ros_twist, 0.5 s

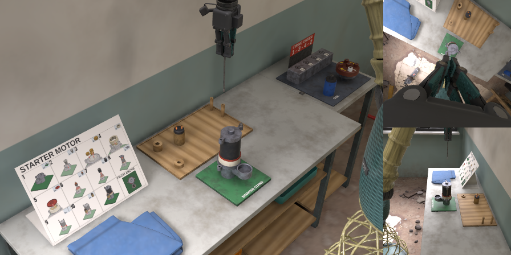R 659 -195 584, 0 0 -100, -52 -85 0, 3. Camera 689 1177 1358, 4 -78 -62, -100 -5 0

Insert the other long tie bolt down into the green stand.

twist: {linear: {x: 0.000, y: 0.006, z: -0.131}, angular: {x: -0.01, y: 0.00, z: 0.70}}
gripper: {position: 0.000}
